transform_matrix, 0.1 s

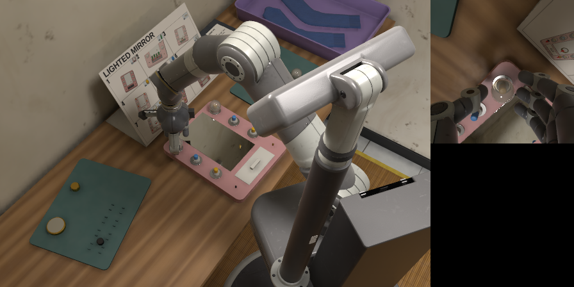R 514 283 68, 0 0 -100, 96 -29 0, 46, tips 0 -36 176, 30 33 178, 0 34 178, -30 33 178. Base. Camera -357 431 1270, 55 -18 -81, -31 -95 0
matrix: 0.286 0.958 0.001 0.514 0.958 -0.286 0.000 0.283 0.000 0.001 -1.000 0.068; gripper: 0.046; thumb: 0.000 -0.036 0.176; index: 0.030 0.033 0.178; middle: 0.000 0.034 0.178; ring: -0.030 0.033 0.178
base: 0.000 0.000 0.000

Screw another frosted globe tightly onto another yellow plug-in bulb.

matrix: -0.198 0.980 0.000 0.513 0.980 0.198 0.000 0.282 0.000 0.000 -1.000 0.067
